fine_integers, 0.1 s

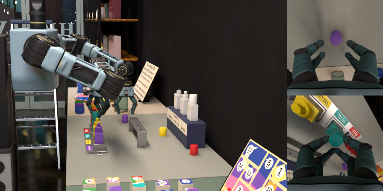R 299 113 111, 3 7 -100, -68 74 3, 26, tips 19 -19 129, 19 23 130, -19 4 130, -19 -5 130. L 453 361 60, 1 9 -100, -99 11 0, 54, tips 19 35 131, 19 -35 131, -19 -35 131, -19 36 131. Base. Camera 177 -1595 523, 18 96 -19, 98 -18 2
29914,11341,11145,-11176,28788,864,2591,1930,-1904,12885,1857,2307,13030,-1857,434,12997,-1857,-534,13022,45314,36128,6040,-20494,22974,935,5383,1855,3505,13072,1857,-3498,13127,-1857,-3505,13119,-1857,3553,13107,0,0,0

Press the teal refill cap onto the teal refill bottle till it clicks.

29925,11282,10898,-10920,28817,797,2932,1928,-2211,12888,1857,2568,13030,-1857,1151,13004,-1857,-1237,13025,45124,36275,4685,-20491,22970,944,4551,1855,3019,13071,1857,-3004,13126,-1857,-3011,13118,-1857,3060,13106,-2,-1,-1
